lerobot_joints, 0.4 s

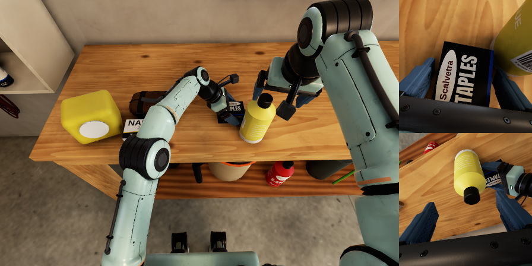R joints -113 16 -107 77 -12 82 19, 346 -201 1190, 33 -9 -94, 25 97 0, 94. L joints -27 53 -7 49 23 64 103, 493 -145 950, 2 -64 -77, -100 -3 0, 94. Torso joints 273. Camera 25 -2 1540, 53 -1 -85, -2 -100 0
{"right_j1.pos": -113.4, "right_j2.pos": 16.2, "right_j3.pos": -106.5, "right_j4.pos": 77.3, "right_j5.pos": -11.9, "right_j6.pos": 81.7, "right_j7.pos": 18.9, "right_grip.pos": 100, "left_j1.pos": -27.2, "left_j2.pos": 52.8, "left_j3.pos": -6.7, "left_j4.pos": 49.2, "left_j5.pos": 22.7, "left_j6.pos": 64.0, "left_j7.pos": 103.3, "left_grip.pos": 100, "t1.pos": 272.7}

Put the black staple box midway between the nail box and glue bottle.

{"right_j1.pos": -113.3, "right_j2.pos": 16.2, "right_j3.pos": -106.5, "right_j4.pos": 77.3, "right_j5.pos": -11.9, "right_j6.pos": 81.7, "right_j7.pos": 18.9, "right_grip.pos": 100, "left_j1.pos": -27.0, "left_j2.pos": 53.5, "left_j3.pos": -6.6, "left_j4.pos": 47.8, "left_j5.pos": 22.6, "left_j6.pos": 64.9, "left_j7.pos": 103.1, "left_grip.pos": 68, "t1.pos": 272.7}
